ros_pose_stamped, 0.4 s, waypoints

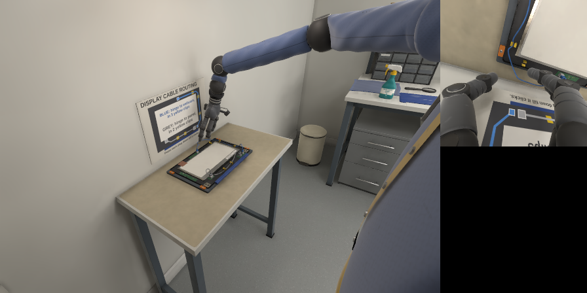R 989 -393 891, 23 9 -97, -40 92 0, 78, tips 0 -43 177, 15 37 178, -15 79 178. Base. Camera 164 330 1468, 61 -59 -52, -72 -70 -5
pose: {position: {x: 0.9889, y: -0.3930, z: 0.8912}, orientation: {x: -0.202, y: 0.972, z: 0.023, w: 0.121}}
gripper: {position: 0.0784}
thumb: {thumb_x: 0.0000, thumb_y: -0.0433, thumb_z: 0.1770}
index: {index_x: 0.0152, index_y: 0.0365, index_z: 0.1783}
middle: {middle_x: -0.0152, middle_y: 0.0785, middle_z: 0.1783}
base: {forward: 0.0000, left: 0.0000, turn_left: 0.000}

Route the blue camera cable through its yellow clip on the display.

pose: {position: {x: 0.9997, y: -0.3518, z: 0.8816}, orientation: {x: -0.202, y: 0.972, z: 0.023, w: 0.121}}
gripper: {position: 0.0785}
thumb: {thumb_x: 0.0000, thumb_y: -0.0436, thumb_z: 0.1770}
index: {index_x: 0.0152, index_y: 0.0362, index_z: 0.1783}
middle: {middle_x: -0.0152, middle_y: 0.0786, middle_z: 0.1783}
